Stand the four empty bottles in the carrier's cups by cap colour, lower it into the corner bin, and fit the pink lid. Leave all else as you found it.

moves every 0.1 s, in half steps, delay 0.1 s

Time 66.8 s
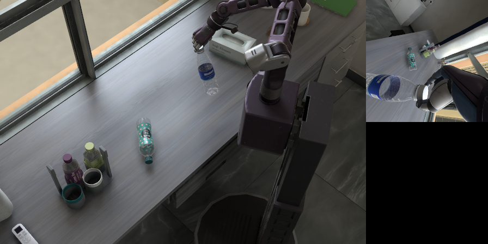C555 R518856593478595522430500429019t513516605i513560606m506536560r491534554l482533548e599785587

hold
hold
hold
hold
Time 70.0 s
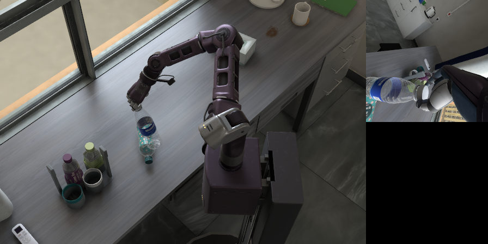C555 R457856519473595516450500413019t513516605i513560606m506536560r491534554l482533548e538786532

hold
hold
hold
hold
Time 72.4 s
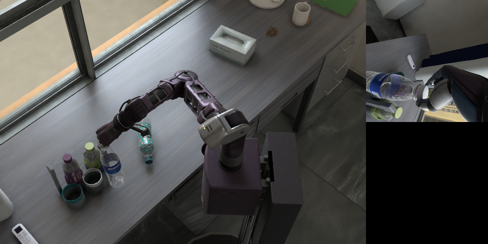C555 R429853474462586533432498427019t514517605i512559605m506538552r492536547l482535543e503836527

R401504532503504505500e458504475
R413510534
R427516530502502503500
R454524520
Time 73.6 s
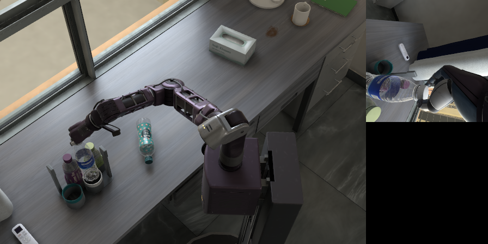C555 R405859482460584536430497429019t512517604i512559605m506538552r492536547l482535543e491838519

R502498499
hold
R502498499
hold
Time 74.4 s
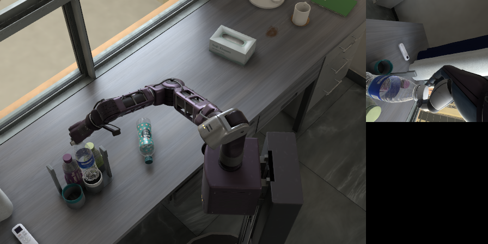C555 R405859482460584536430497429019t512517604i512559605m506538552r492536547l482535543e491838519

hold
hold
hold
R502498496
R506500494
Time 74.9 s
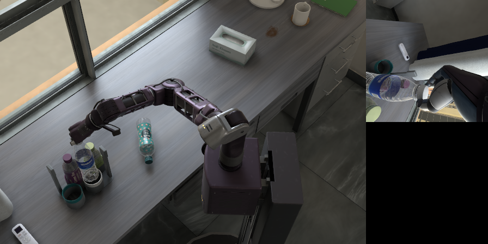C555 R405859482460584536430497429019t513517604i512558605m506538552r492536547l482535543e491838519

R510504494
R510506494
R509506495
R506506494
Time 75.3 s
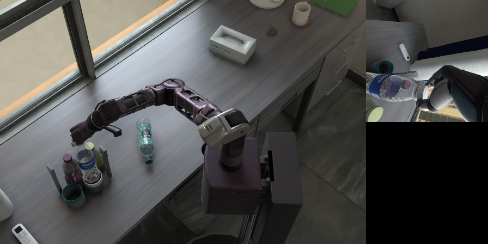C555 R407860481460584536430497429019t513517604i512558605m506538552r492536547l482535543e492839520

R502508496
R498506501
R496504505
R494500506
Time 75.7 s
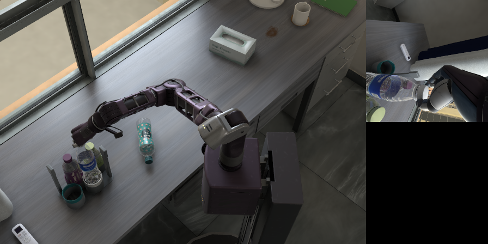C555 R407862481460584536430497429019t513517604i512558605m506538552r492536547l482535543e492839520

R494500506
R496500505
R498504504
R498506504
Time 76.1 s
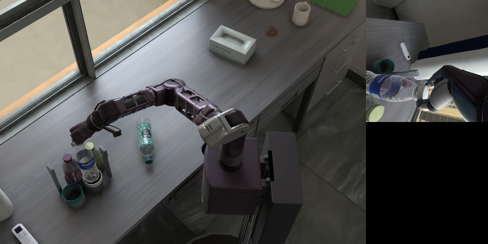C555 R405862483460584536430497429019t513517604i512558605m506538552r492536547l482535543e492839519

R498508501
R500510500
R500508500
hold
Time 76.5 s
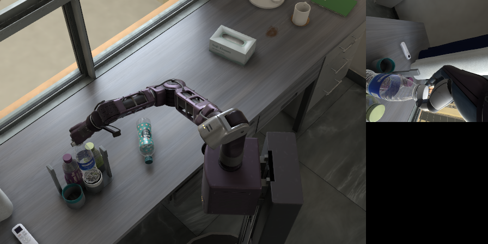C555 R405864484460584536430497429019t513517604i512558605m506538552r492536547l482535543e493840519

hold
hold
R516512479506500506500
R529528463513500511500
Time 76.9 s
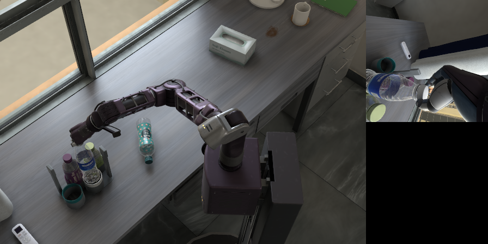C555 R405865484460584536430497429019t513517604i512558605m506538552r492536547l482535543e493840519

R531546462513500511500
R524556470509500508500
R515558482507500505500
R509550488
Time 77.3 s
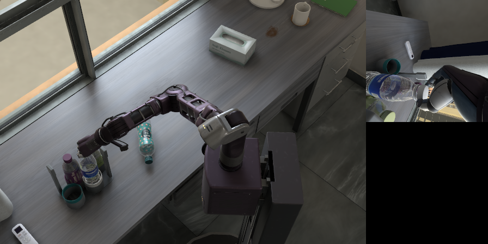C555 R410873478455579542430498429019t513517604i512558605m506538552r492536547l482535543e496846518

R505530493
R502512496501500502500
R501500497
hold
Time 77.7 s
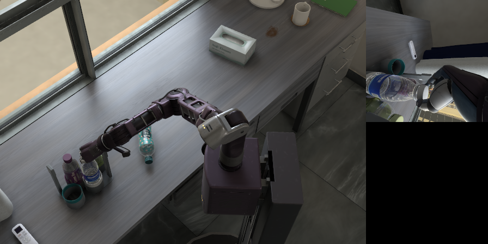C555 R411880477454577544430498429019t513517604i512558605m506538552r492536547l482535543e497849517

hold
Rt500506499i501494499
Rt499500500i500499500
Rt500498500i500502500
Rt500496500i500504500
Rt500491500i500511500m500499502r500500501l500500501
Rt500493500m500498506r500497503l501498502
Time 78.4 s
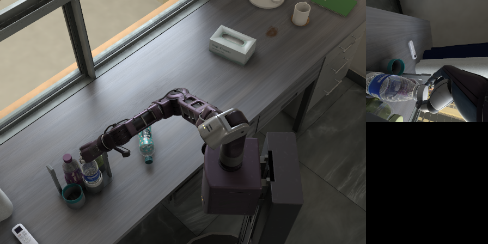C555 R410880477454577544430498429024t513514605i512562605m506538552r492536547l482535543e497849517

Rt500497500i500506500m500499507r500499505l500498504
Rm500499506r500499503l500499503
R506486499500502500500m500500504r500500502l500500502
R513462502497504499500r500500502l500500501
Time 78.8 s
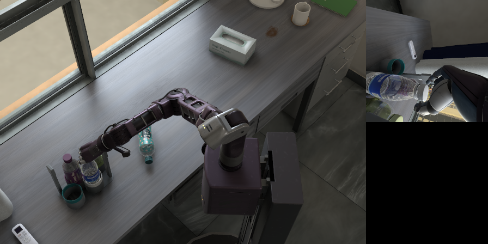C555 R411879477454577544430498429032t513509605i512570605m506536560r492534551l482533546e497849517

R536452511493512500500m500500502l500500501
R569466525488520500500r500500502l500500501
R595494533484528500500r500500502l501500501
R601520535484530500500r500500502l501500503
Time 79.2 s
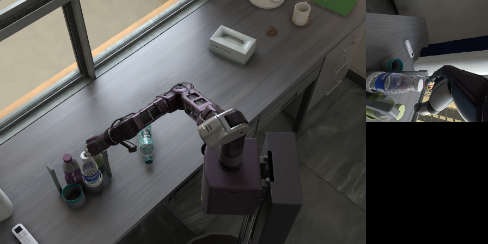C555 R420872480458580544423494436031t513509605i512570605m506536562r492534554l482533548e502846521

R595540533484530500500l500500501
R589556530486528499500l500500501e573472532
R583564528486526499500e568472526
R580570528486524499500
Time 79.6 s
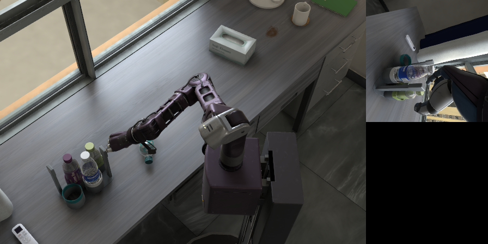C555 R437879486465584542413488452031t513509605i512570605m506536562r492534555l482533549e518842528

R578572527486524499500
R576574528486524499500
R573574527487524498500
R569570525488522500500
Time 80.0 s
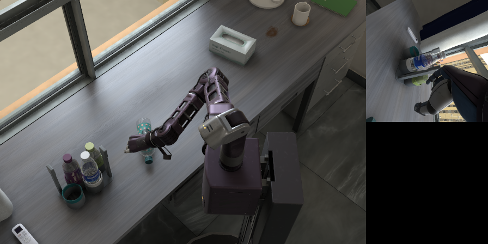C555 R455896493473589538406484471031t513509605i512570606m506536562r492534555l482533550e529838531

R560560521490518499500
R548548516493514500500
R531532510496510500500
R514516504
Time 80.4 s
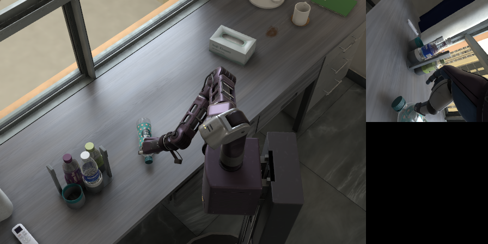C555 R466907497477591535403482483031t513509605i512570605m506536562r492534555l482533550e536837531

R504504500
hold
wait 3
R496500498
hold
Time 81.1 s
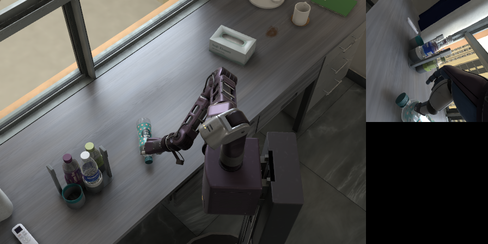C555 R468908498478591535403482484031t513509605i512570605m506536562r492534555l482533550e538838531

R496500498
hold
hold
hold
R498528504t500503500i500498500
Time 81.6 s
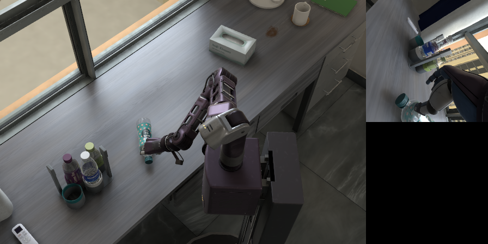C555 R467909498478591535403482484031t513509605i512570605m506536562r492534555l482533550e537838531

R493560508t500508500i501493500m500500498r500500499l500500499
R491580512499498498500t500502500i500498500m500501500r499500500l500500501
R491580512t500499500r500500501l500500501
R493570511r500500501
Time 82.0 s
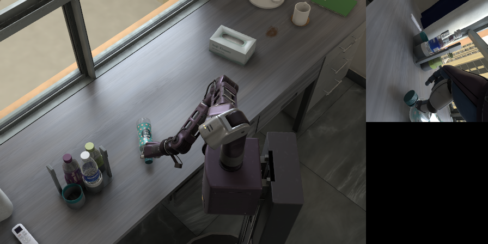C555 R466920500478591534403483484026t513513605i513566606m506537562r491534555l482533550e539845528

R495556507
R498530504
R498510501
hold
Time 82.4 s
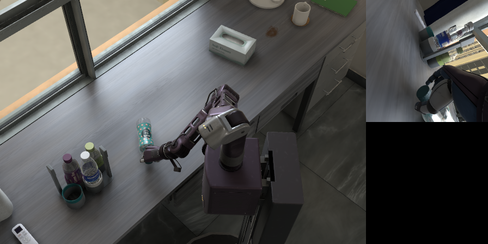C555 R465930501478591534403483483029t513511605i512567606m506537562r492534556l482533550e540853523

R499500498
hold
Rt500506500i500495500
hold
Ri500495500
Rt500505500i500494500
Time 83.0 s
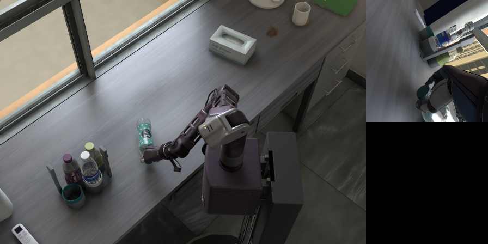C555 R465930501478591534403483483022t513516605i512563606m506537562r492534556l482533550e540853523

Rt500504500i500494500
Rt500504500i500494500
Rt500503499i501496499m500499499r500500499l500500499
Rm500499498r500500498
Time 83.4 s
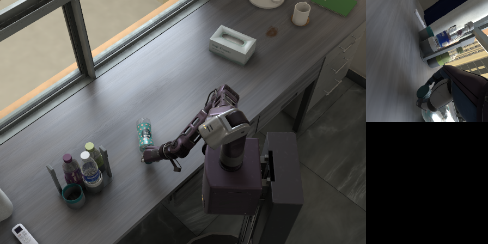C555 R465930501478591534403483483018t513518605i512559606m506537562r492534556l482533550e540853523

R502484503l501500498
R505454513m500500498r500500498e492452530
R508424526502500499500
R508408534503500498500
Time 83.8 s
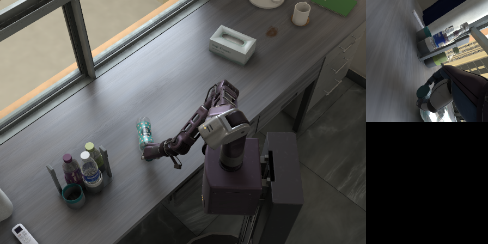C555 R466924503478591534403483483018t513517604i513559605m506536560r492534554l482533548e540849526

R505402541505500497500
R499402547510502494500
R491408556515502494500
R484416565518502492500
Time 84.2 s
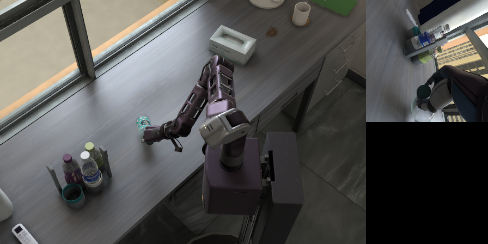C555 R467905513481590539402486483018t513517604i513559605m506536560r492534553l483533548e534825535

R477426573517502490500
R475440581517502490500
R474454587517502493500
R474466587515502494500
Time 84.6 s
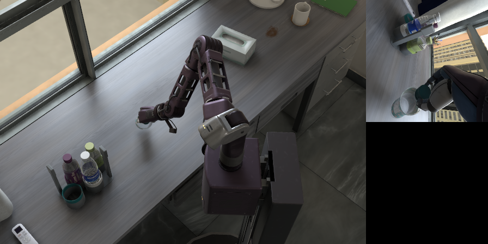C555 R463892526486587548402493483018t513518604i513559605m506536560r492534553l483533548e522800535

R475476581510502494500
R479486572509500495500
R484494557507500496500
R487498546
